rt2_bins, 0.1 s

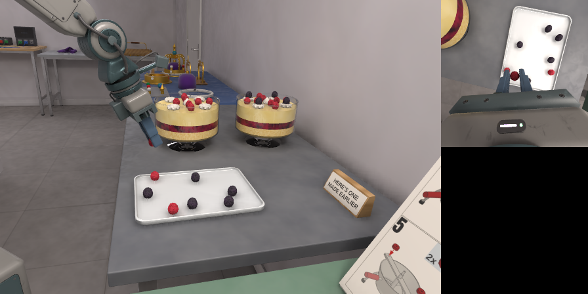R 449 -187 123, 35 -21 -91, -51 -86 0, 20. Base. Camera -53 -604 360, 83 42 -37, 46 -89 4

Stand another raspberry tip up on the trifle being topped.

0 143 137 136 128 127 131 210 128 128 128
